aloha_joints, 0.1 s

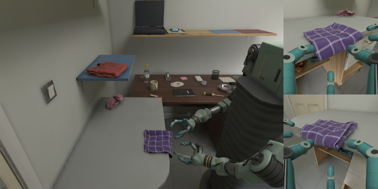R joints -2 14 -22 83 -73 14 -164, 500 -90 787, 83 52 -21, 37 -79 -49, 80, tips 0 -48 147, 41 24 147, -42 24 147. L joints 45 30 -117 81 -54 -63 -83, 502 75 784, 81 -55 -20, -40 -77 49, 80, tips 0 48 146, 42 -24 147, -41 -24 147. Torso joints 466. Base. Camera 676 766 1543, 5 -88 -48, -100 -5 -2
[0.788, 0.523, -2.042, 1.413, -0.951, -1.099, -1.449, 0.56, 0.000, 0.048, 0.146, 0.042, -0.024, 0.147, -0.041, -0.024, 0.147, -0.042, 0.251, -0.382, 1.456, -1.277, 0.240, -2.854, 0.56, 0.000, -0.048, 0.147, 0.041, 0.024, 0.147, -0.042, 0.024, 0.147, 0.466, 0.000, 0.000, 0.000]

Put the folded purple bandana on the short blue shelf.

[0.816, 0.494, -2.036, 1.382, -0.930, -1.051, -1.456, 0.57, 0.000, 0.049, 0.147, 0.043, -0.024, 0.147, -0.042, -0.024, 0.147, 0.008, 0.221, -0.382, 1.399, -1.281, 0.260, -2.876, 0.57, 0.000, -0.049, 0.147, 0.042, 0.024, 0.147, -0.042, 0.024, 0.147, 0.466, 0.000, 0.000, 0.000]
